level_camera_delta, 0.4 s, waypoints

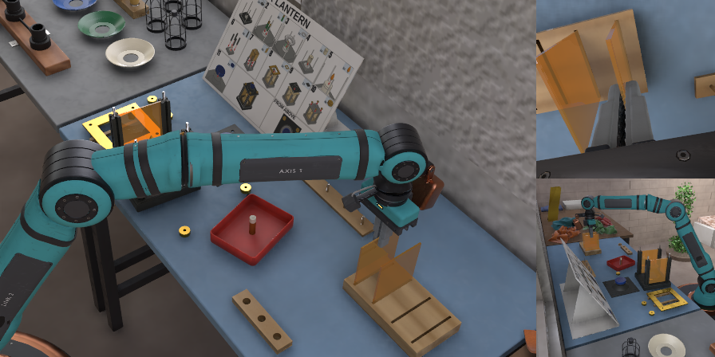R 266 1148 1007, 0 100 0, -60 0 80, 3. Base. Camera 2105, 3 70 71, 100 -4 0

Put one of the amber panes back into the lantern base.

R500473501500501500498 B500499500
